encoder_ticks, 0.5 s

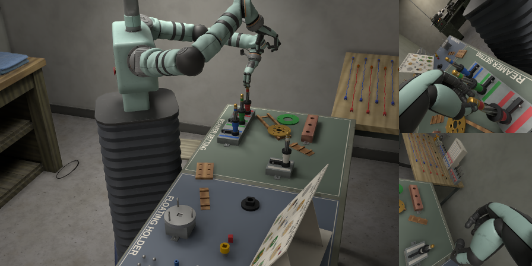R joints 83 90 -50 106 120 -100 70, 457 -334 1392, 0 0 -100, 100 0 0, 14, tips 14 21 91, 14 58 92, 5 36 62. L joints 70 30 -62 50 146 -106 -61, 514 106 1079, 0 0 -100, 54 84 0, 6, tips 14 -30 104, 21 -50 106, 5 -47 104. Torso joints 427. Base. Camera -50 -1846 1952, 14 86 -49, 98 -18 -3
2992,3069,1484,3257,3409,911,2843,14,14,21,91,14,58,92,5,36,62,2847,2392,1340,2614,3706,847,1351,6,14,-30,104,21,-50,106,5,-47,104,427,0,0,2048

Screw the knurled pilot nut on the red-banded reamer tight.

2993,3069,1484,3259,3410,909,2845,14,14,20,91,14,58,92,5,36,62,2797,2523,1316,2856,3537,1178,1583,0,13,-33,103,21,-49,105,5,-47,104,427,0,0,2048
